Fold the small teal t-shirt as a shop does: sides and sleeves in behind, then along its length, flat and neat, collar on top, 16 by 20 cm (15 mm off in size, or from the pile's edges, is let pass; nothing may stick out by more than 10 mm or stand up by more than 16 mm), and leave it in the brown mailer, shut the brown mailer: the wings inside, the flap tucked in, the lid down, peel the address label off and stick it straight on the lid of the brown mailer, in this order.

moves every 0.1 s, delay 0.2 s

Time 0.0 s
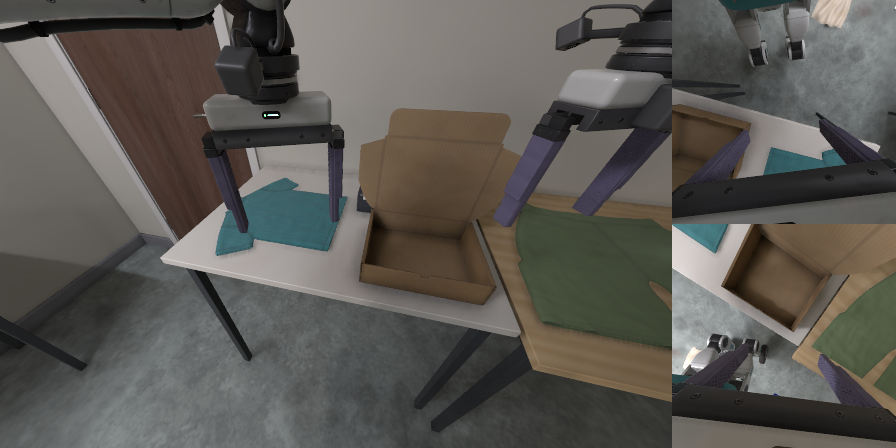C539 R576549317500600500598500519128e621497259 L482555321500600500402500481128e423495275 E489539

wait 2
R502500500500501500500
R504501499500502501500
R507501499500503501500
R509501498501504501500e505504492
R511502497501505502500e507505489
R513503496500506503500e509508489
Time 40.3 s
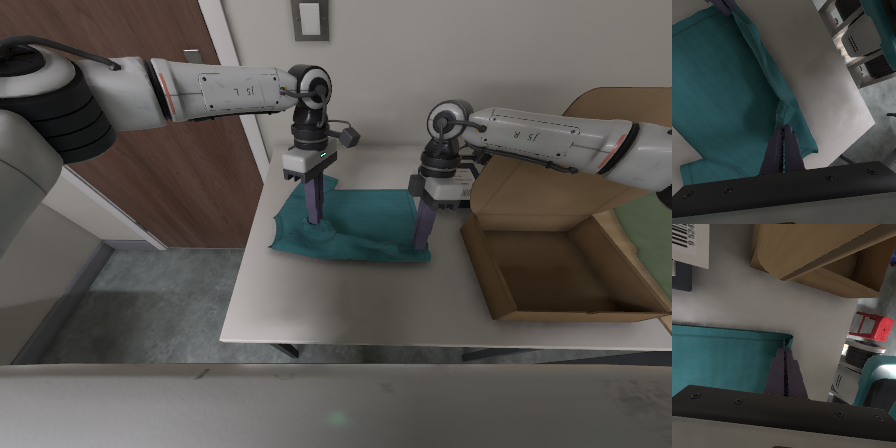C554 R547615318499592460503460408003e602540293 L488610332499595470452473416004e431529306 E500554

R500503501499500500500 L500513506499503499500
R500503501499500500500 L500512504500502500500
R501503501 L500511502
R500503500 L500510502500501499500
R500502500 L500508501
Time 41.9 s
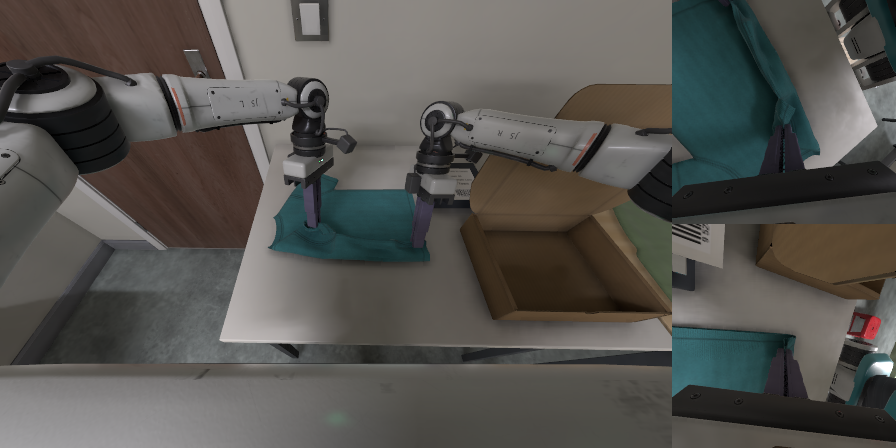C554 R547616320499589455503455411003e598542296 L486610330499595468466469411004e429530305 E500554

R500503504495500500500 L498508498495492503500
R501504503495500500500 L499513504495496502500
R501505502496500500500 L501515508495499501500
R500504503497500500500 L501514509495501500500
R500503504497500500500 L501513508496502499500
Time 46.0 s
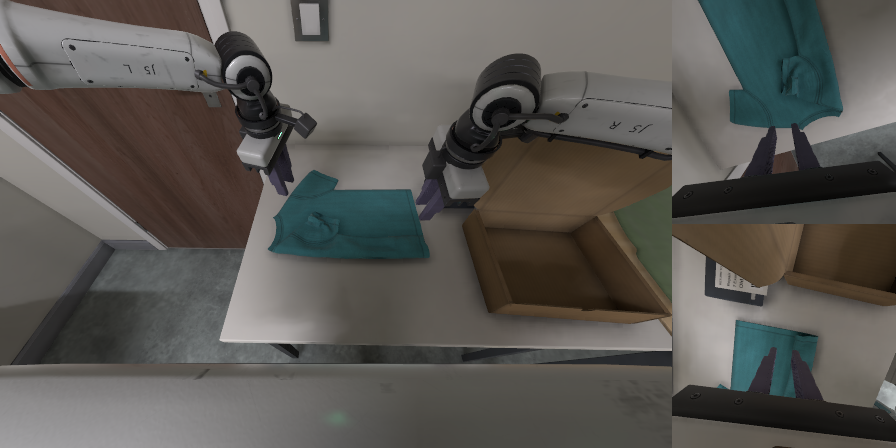C554 R548597330500598517503517402028e614529284 L470597348501599517472517405028e409513297 E500554

R499507505498499500500 L509506494498517501510
R499507505498499500500 L509506493498517501500
R499506506497498500500 L509506493498517502503
R500506505 L509507493498517502500
R499506505498498500500 L509506493498517501504
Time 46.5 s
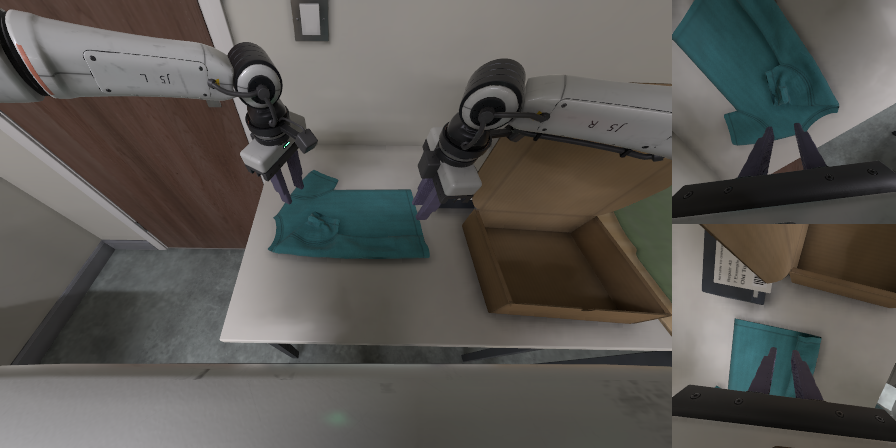C554 R547601333500599513506513401028e612530287 L475601345503599513444512418041e411516298 E500554

R499507505498498500500 L508506493498517501500
R499507505498499500500 L509506493498517501503
R500506505498499500500 L509507493498517501500
R499506505498498500500 L509506493498517502504
R499506505498498500500 L508506493498517502500
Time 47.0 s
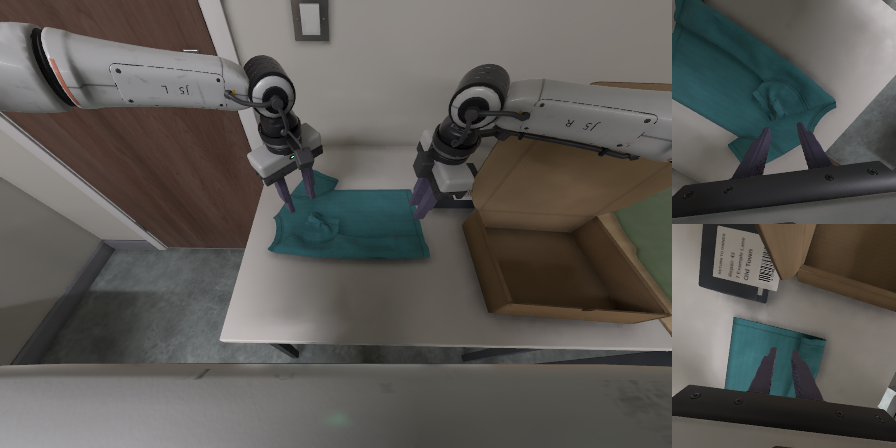C554 R547605336500600508509508401028e609532289 L480605340503600508418507443048e414519300 E500554

R499506505498498500500 L508507493498517501503e508501503
R499506505498499500500 L509507493498517501500e509501503
R499506505498499500500 L509506494499517502503
R500506506498498500500 L509506493498517502500
R500506506498498500500 L508506494498517501504
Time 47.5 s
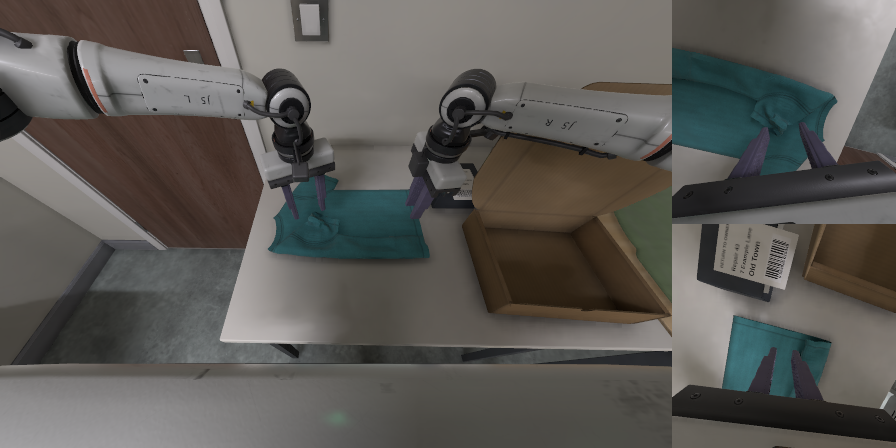C554 R546608339500600504512504401028e606534291 L485608337502600503404503472058e419521302 E500554

R499507505498498499500 L508506493498517501500
R499508504498499499500 L507508494498515501500
R500516503 L505515496499509501500
R500523501 L502523499
R500523500 L500523500
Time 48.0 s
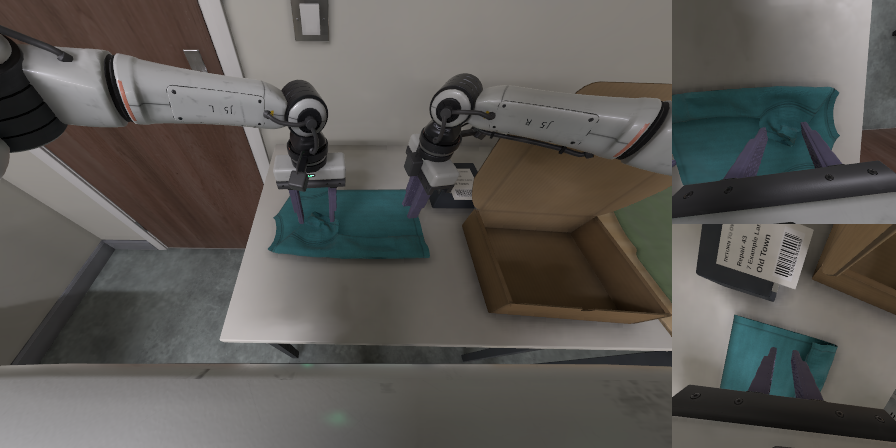C554 R546612341500600500515500401028e603536293 L489612334500600500400500498062e423524304 E500554

R500519500 L499518500
R500515500 L500512500
R500511500 L500509500
R500506500 L500505500
L500502500
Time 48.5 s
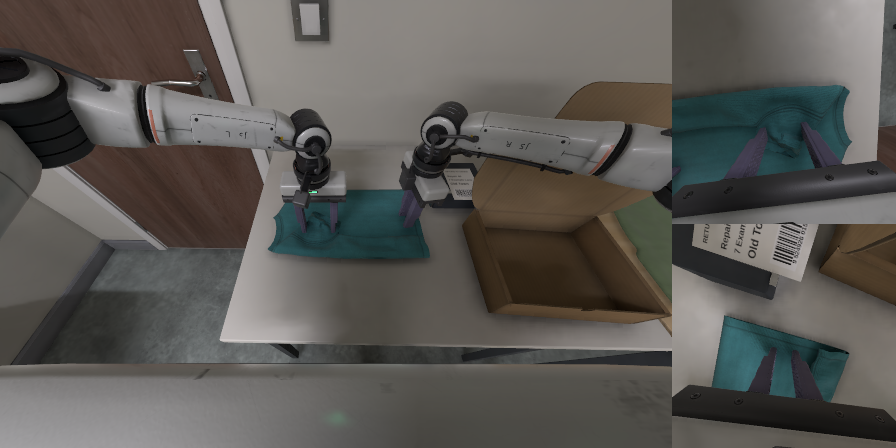C554 R546622342500600500515500401028e602541294 L489622333500600500400500499062e424529305 E500554

hold
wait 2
L499501499500498500504
L498501498500495500508
L497501498500494500500
L497501498500494500512
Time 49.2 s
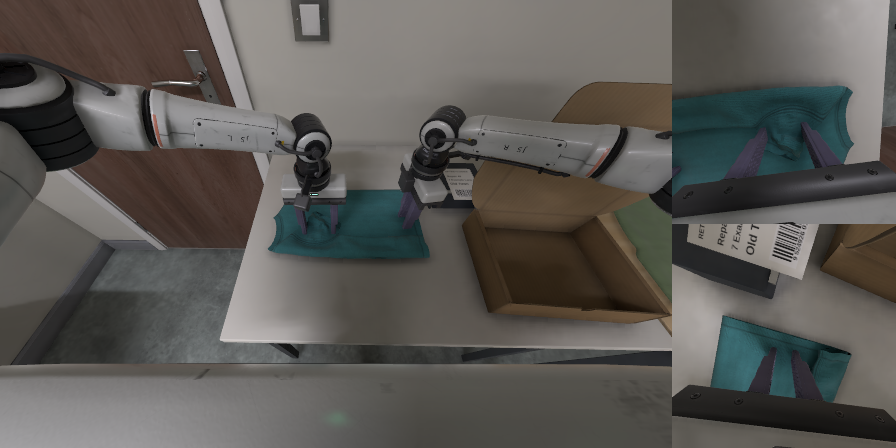C554 R546623342500600501515501401028e602541294 L489622333500600500400500497062e424529305 E500554

L498501499500495500500
L498501499500495500504
L497501498499495500500
L497501498499495500505
L497501498500495500500
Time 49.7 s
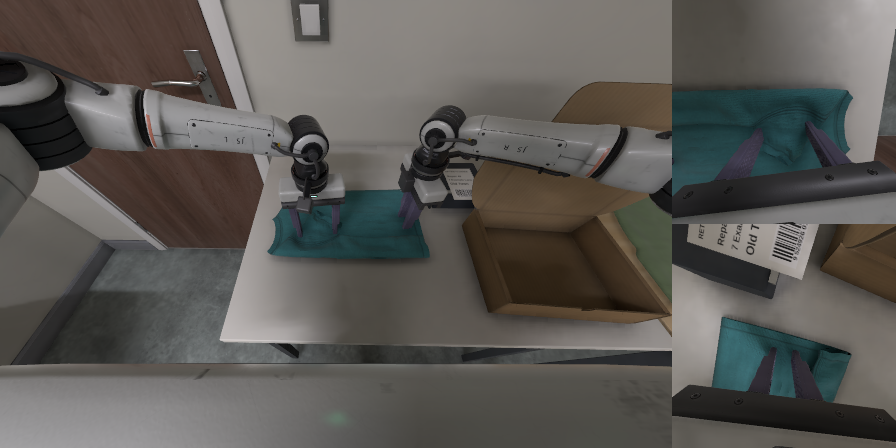C554 R546623342500600501515501401028e602541294 L488622332500600500401500487078e423529304 E500554

L498501498500496500504
L498501498500496500500
L498501498500496500500
hold
hold
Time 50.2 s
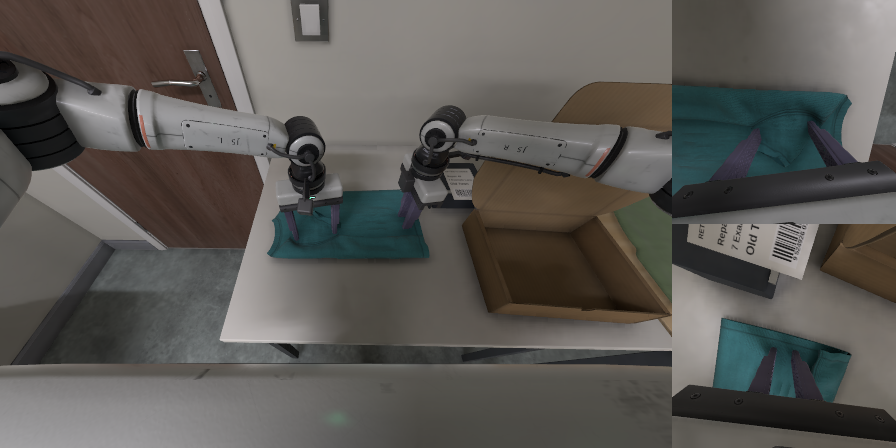C554 R546623342500600501515501401028e602541294 L486622331500600500402500479086e421529304 E500554

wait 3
R500502500 L500500500
R500496500e499495501 L500494500
R500487499e501491500 L499486501500498500490
R500474495503501500500e509487495 L495475505500492500490
R500466491505503500500e514483492 L490469508500486500475
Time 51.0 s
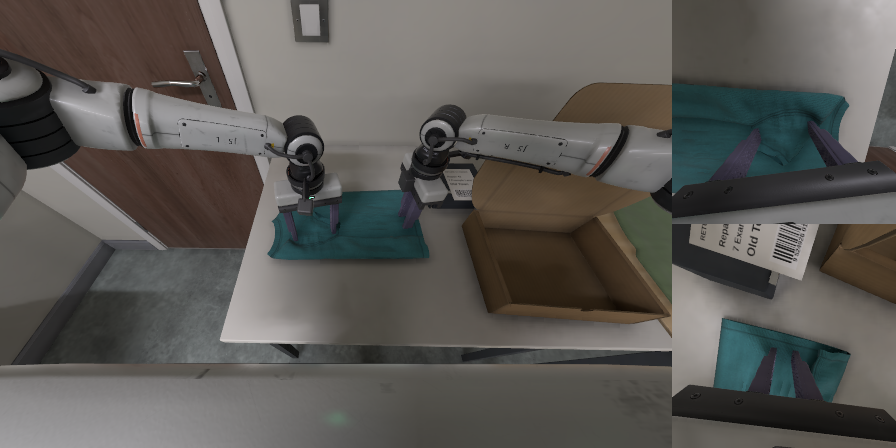C554 R546621341500600500515500401028e602539293 L486620331500600500403500477087e421527303 E500554

R500471491505504500500 L487473509501485500500
R500481492503503500500 L486482509502485500477
R500486492 L487487509503486499500e489488494
R500487492501501500500 L487487508503486499468
R499487492502501500500 L487486508503486500500
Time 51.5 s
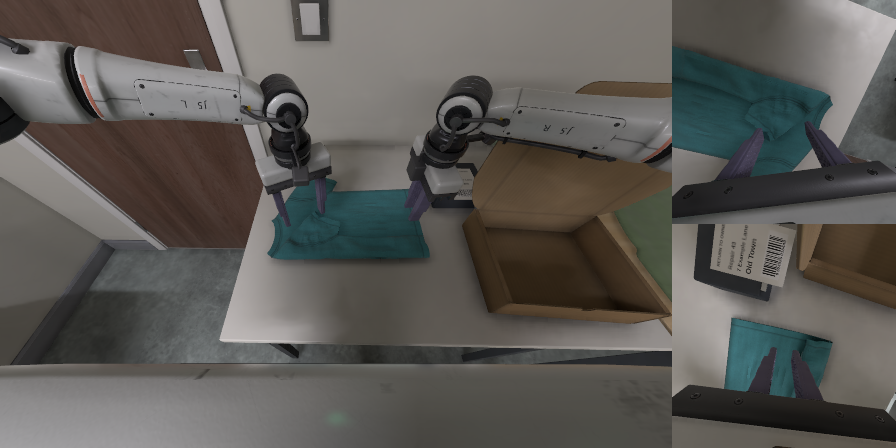C554 R546606336500600508510508401028e608532290 L479606336501600504413503450046e415519300 E500554

R500487493503502500500 L487487508503487500495
R500490494503502501500 L488490507503487499500
R499492494502501501500 L488492506503486499495
R499493494502501500500 L488493506503486499500
R500494494503502500503 L489493506503487498495
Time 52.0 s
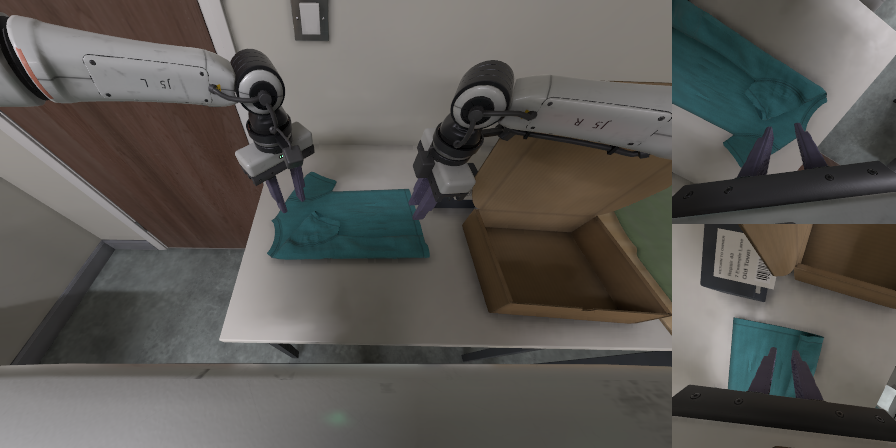C554 R546600333500599513507513401028e611530287 L472600340500600509430507429035e409515297 E500554

R500494494503502500500 L489492506503487498500
R500493495503501500500 L489492506503487499500
R500495496 L491495505501490499500
R500497497 L493497503500494499500
L497499501500497500500
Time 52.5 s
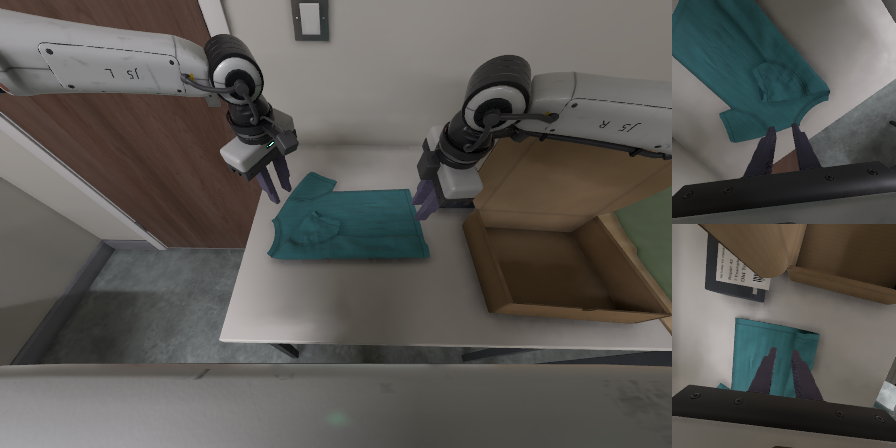C554 R546597330500598518505518402031e613528285 L467597342501599514446512417030e404513294 E500554

hold
L500500500
hold
hold
R499509496497501500495 L510509490498500500496
R498518492495501500490 L519519480496499500491
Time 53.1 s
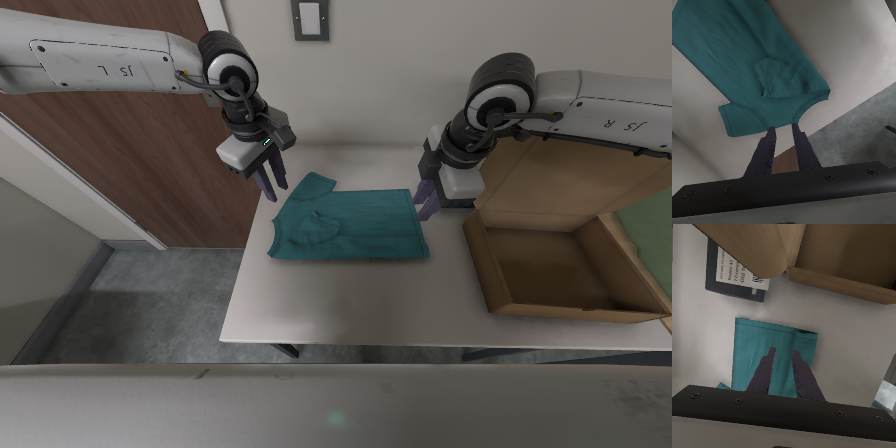C554 R546597330500598517505517402031e613528285 L466596343500599514448512415030e404513294 E500554

R498522490494500500500 L523523475495498500500e517505510
R497522490494500500485 L523522476496498500486
R496521490494500500500 L523521476496499500500
R497522490494500500483 L522523475495499500500
R497527490494500501500 L522527477495499499500
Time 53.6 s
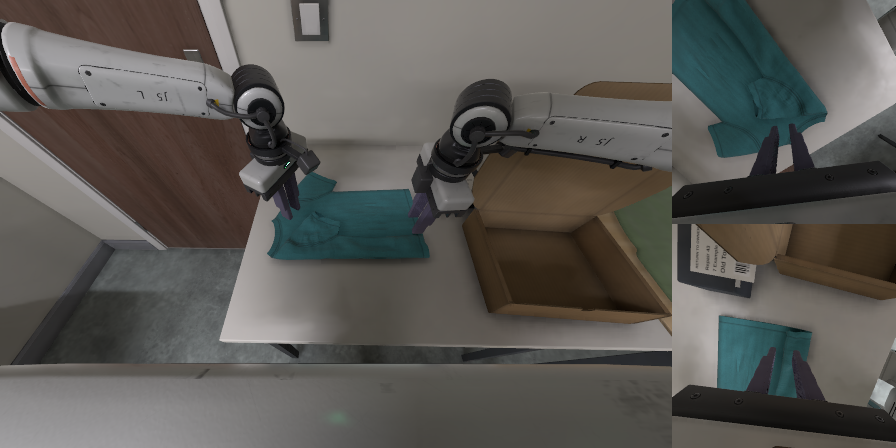C554 R544608325501600507504507400031e611533287 L477608331500600506450505413016e412517299 E500554

R497530491496500501500 L521531480496500499500
R498525495498500500500 L513525488497500500500
R499516498 L504516496
R500509500 L500510500
R500506500 L500507499
